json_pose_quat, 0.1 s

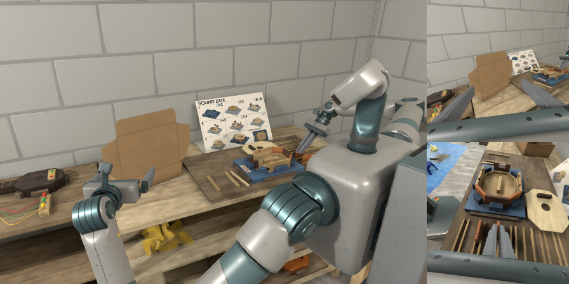R 557 -465 62, 16 62 -77, 97 -25 0, 7. L 511 433 289, 77 -61 -17, -62 -79 3, 128. Base. Camera -262 704 737, 72 -55 -41, -61 -79 -2
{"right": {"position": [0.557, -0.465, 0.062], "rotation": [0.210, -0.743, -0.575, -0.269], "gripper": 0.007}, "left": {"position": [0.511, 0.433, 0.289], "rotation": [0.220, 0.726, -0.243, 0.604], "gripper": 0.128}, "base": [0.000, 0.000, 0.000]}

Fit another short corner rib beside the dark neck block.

{"right": {"gripper": 0.000}}
